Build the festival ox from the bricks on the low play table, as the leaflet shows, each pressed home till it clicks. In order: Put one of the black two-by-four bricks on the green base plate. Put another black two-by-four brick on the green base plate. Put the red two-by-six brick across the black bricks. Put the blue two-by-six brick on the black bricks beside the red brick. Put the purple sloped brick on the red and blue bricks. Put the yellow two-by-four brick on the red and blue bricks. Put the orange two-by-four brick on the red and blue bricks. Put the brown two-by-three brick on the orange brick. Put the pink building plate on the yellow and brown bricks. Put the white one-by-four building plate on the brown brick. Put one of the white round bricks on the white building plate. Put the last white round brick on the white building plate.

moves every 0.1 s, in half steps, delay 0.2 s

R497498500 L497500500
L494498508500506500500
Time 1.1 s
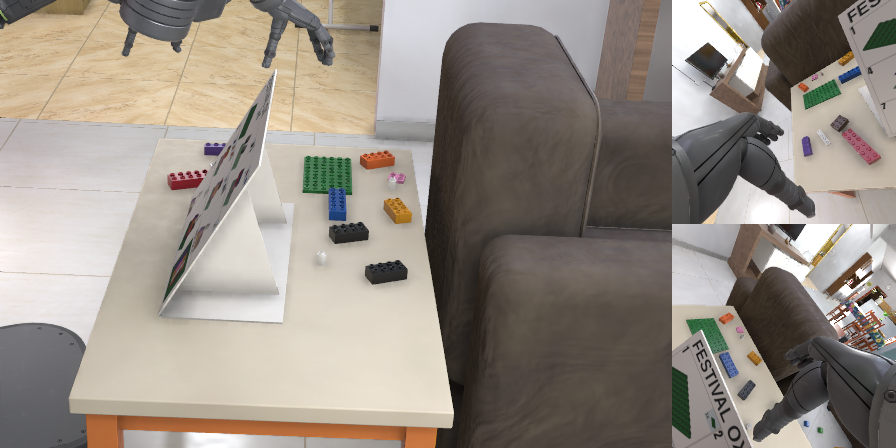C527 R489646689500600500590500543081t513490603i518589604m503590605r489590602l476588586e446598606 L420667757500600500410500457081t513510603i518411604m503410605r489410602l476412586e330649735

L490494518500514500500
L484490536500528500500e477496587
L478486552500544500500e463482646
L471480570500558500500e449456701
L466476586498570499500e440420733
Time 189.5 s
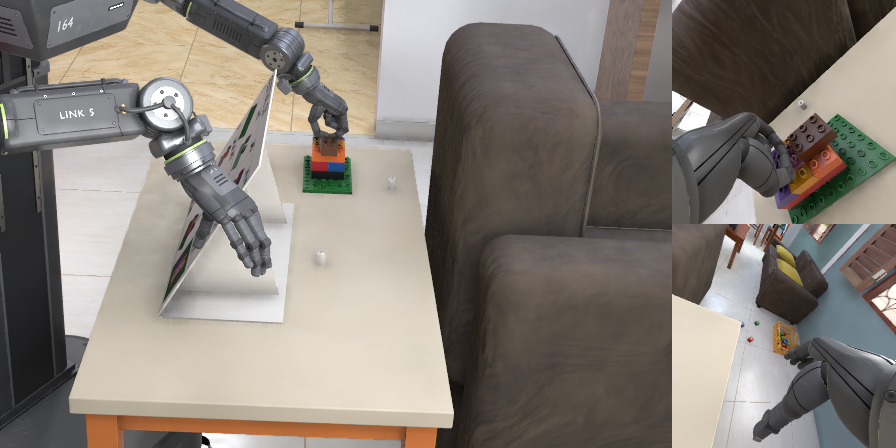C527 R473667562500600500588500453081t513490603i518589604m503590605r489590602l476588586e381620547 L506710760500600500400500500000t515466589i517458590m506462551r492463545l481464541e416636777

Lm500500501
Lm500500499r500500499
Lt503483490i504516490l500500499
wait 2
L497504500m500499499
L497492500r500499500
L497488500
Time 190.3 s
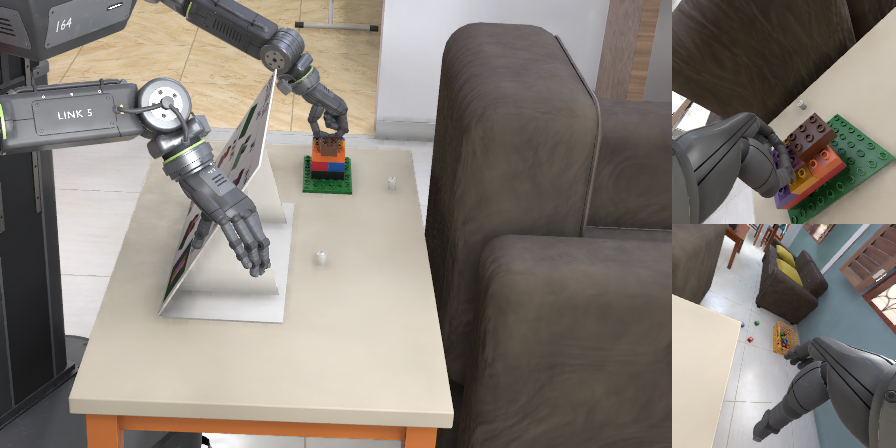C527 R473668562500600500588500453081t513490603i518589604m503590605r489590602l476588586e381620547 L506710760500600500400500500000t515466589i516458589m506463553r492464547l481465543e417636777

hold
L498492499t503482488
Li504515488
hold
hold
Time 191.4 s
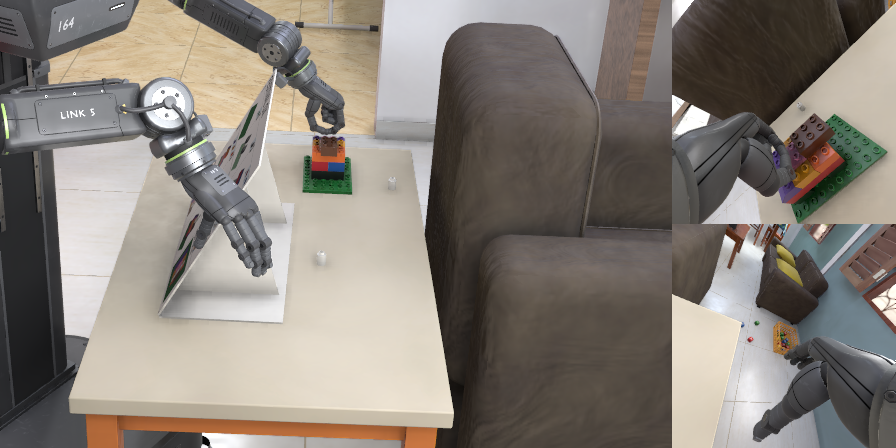C527 R473668562500600500588500452081t513490603i518589604m503590605r489590602l476588586e381620547 L503707760500600500400500506000t515465590i516457590m506463554r492464548l482466544e414632779

L398514507500568500500t500505500m500500503l500501502e438482490
L394520509500572500500t500501499r500500502l500500501e426506473
L393524508498576499500e428526462
L392528505497576497500e433540453
L395532502495576496500e442548447
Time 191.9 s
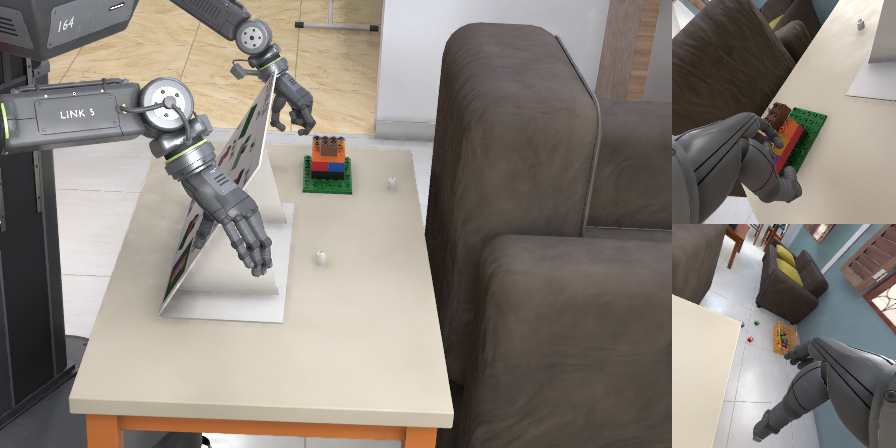C527 R473667562500600500588500452081t513490603i518589604m503590605r489590602l476588586e381620547 L485709761498600501411498545016t514481591i514441592m506464561r492466555l482467549e404625779

L398534501497574497500e452548448
L406534501497568497500e467542455
L418534499497558500500e478536461
L438532500499544502500e489530470
L455528502499530502500e495526478
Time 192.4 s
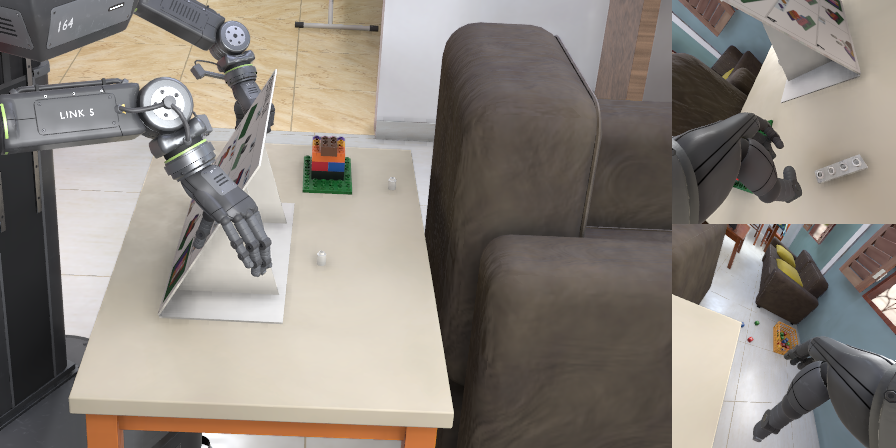C527 R473667562500600500588500452081t513490603i518589604m503590605r489590602l476588586e381620547 L465715763501600500443500582016t514480590i514441592m506464562r492466556l482467550e392633770

L473520501500518500500e500518487
Le501510493
L494504501502504501500
hold
L500500500
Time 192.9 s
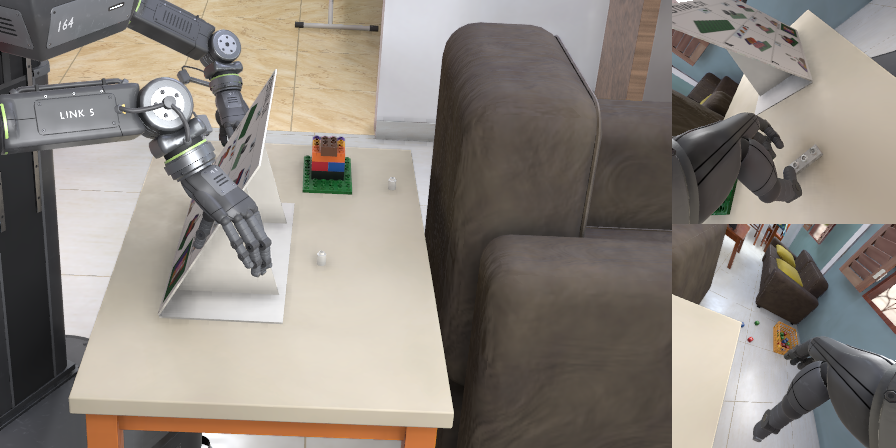C527 R473667562500600500588500452081t513490603i518589604m503590605r489590602l476588586e381620547 L456720763501600500462501592016t514480590i514441592m506463562r492466556l482467550e391638765

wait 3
L500500500
hold
hold
L498516499500496500500
L496530499500492500500
L496540499500492500500
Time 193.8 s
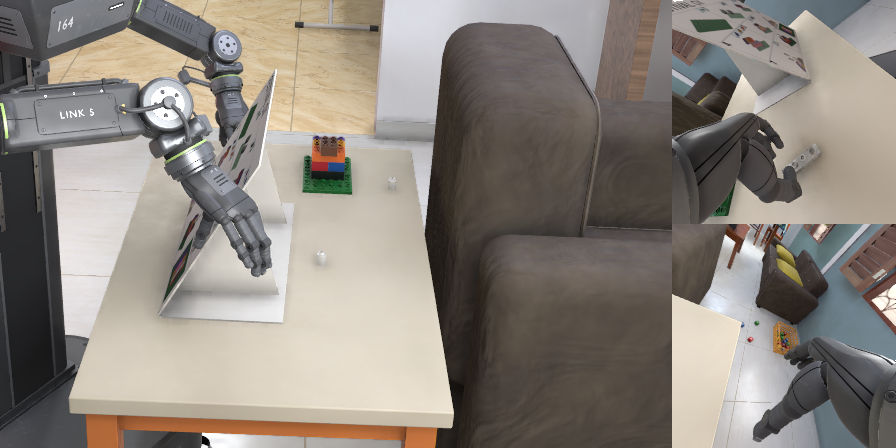C527 R473668562500600500588500452081t513490603i518589604m503590605r489590602l476588586e381620547 L456720763500600500462500593016t514480590i514441592m506464562r492466556l482467550e391638765

L497542500
L498536499
L497526500500498500500
L498516499
hold
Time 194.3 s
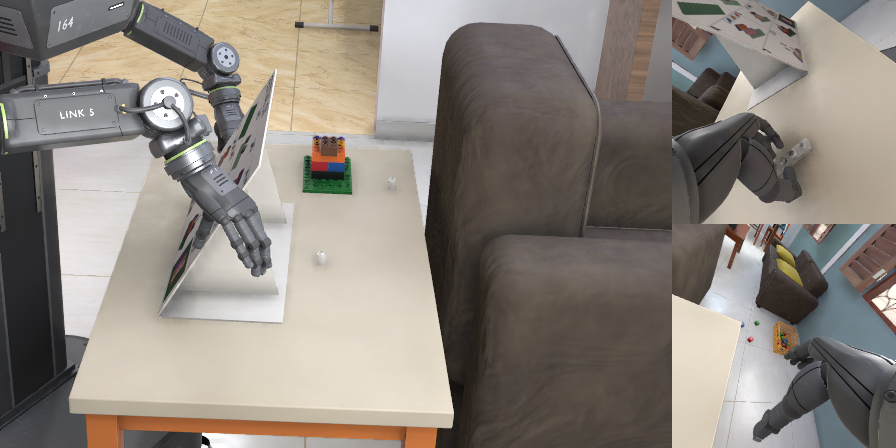C527 R473667562500600500588500452081t513490603i518589604m503590605r489590602l476588586e381620547 L456727762500600500459500591016t514480590i514441592m506464562r492466556l482467550e392642763

L499504502
Li499500501
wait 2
Lt501495500i500504501
hold
Li501504501
